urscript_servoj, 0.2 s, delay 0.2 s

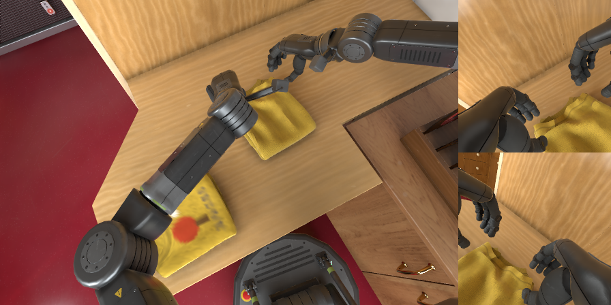R joints 93 30 -115 73 98 -23 22, 627 -94 907, 0 26 -97, 91 41 11, 34, tips 15 22 125, 21 71 125, 4 71 125, -12 72 122, -28 74 109. L joints 67 25 -74 88 33 -64 74, 597 35 907, 11 -24 -96, -99 -6 -10, 34, tips 15 -22 125, 21 -71 126, 4 -72 125, -12 -72 122, -27 -74 109. Torso joints 312. Base. Camera 245 159 1532, 33 -8 -94, -33 -94 -3
servoj([1.6319, 0.5190, -2.0052, 1.2703, 1.7045, -0.3953, 0.3759]) # right
rq_move(165) # right
set_thumb([0.015, 0.022, 0.125]) # right
set_index([0.021, 0.071, 0.125]) # right
set_middle([0.004, 0.071, 0.125]) # right
set_ring([-0.012, 0.072, 0.122]) # right
set_little([-0.028, 0.074, 0.109]) # right
servoj([1.1705, 0.4279, -1.2979, 1.5340, 0.5680, -1.1191, 1.2907]) # left
rq_move(165) # left
set_thumb([0.015, -0.022, 0.125]) # left
set_index([0.021, -0.071, 0.126]) # left
set_middle([0.004, -0.072, 0.125]) # left
set_ring([-0.012, -0.072, 0.122]) # left
set_little([-0.027, -0.074, 0.109]) # left
set_torso([0.312])
set_base([0.000, 0.000, 0.0000])

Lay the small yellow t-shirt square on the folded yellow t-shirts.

servoj([1.7214, 0.6308, -2.1215, 1.5519, 1.3153, -0.3286, 0.7729]) # right
rq_move(166) # right
set_middle([0.004, 0.072, 0.126]) # right
set_ring([-0.012, 0.072, 0.121]) # right
servoj([1.1366, 0.4561, -1.3267, 1.7360, 0.4842, -1.2428, 1.3778]) # left
rq_move(164) # left
set_index([0.021, -0.071, 0.125]) # left
set_little([-0.027, -0.075, 0.109]) # left
set_base([0.000, 0.000, -0.0002])
